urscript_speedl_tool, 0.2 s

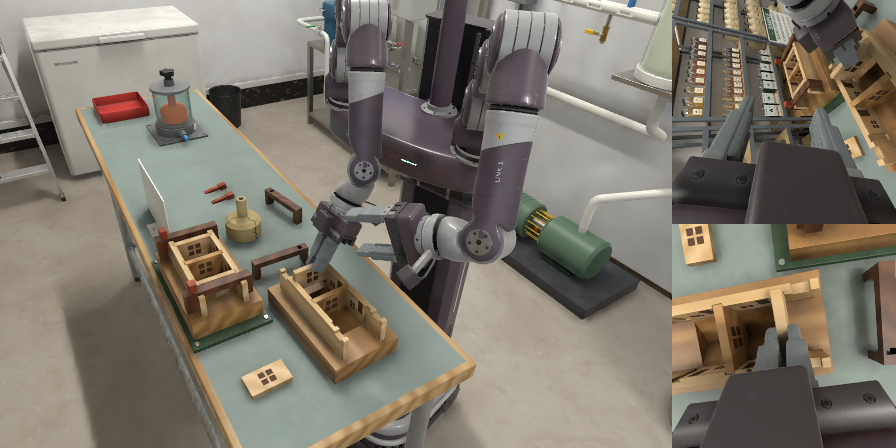R -17 671 800, -40 88 -28, -57 0 82, 11. L 59 506 688, -78 35 51, 33 93 -13, 62. Base. Camera 782, 2 58 81, 100 -3 0

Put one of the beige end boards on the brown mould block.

speedl(in_tool([-0.013, -0.001, 0.023, 0.00, 0.00, 0.00]), a=5) # right
rq_move(255) # right
speedl(in_tool([0.000, 0.000, 0.000, 0.00, 0.00, 0.00]), a=5) # left
rq_move(88) # left
set_base([0.000, 0.000, 0.00])
